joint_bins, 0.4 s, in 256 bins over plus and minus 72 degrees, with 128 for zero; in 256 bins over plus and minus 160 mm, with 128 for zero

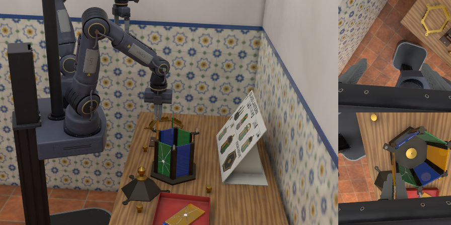R joints -20 8 -25 119 -21 53 -60, 356 -266 258, 0 0 -100, 93 -37 0, 3. L joints -7 -5 -10 87 -21 96 7, 341 349 472, 0 0 -100, 22 -98 0, 110. Torso joints 576. Camera -126 -1804 1040, 30 86 -43, 95 -31 4

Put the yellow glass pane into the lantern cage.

132 144 122 135 132 104 123 0 128 128 128 128 128 128 128 255 129
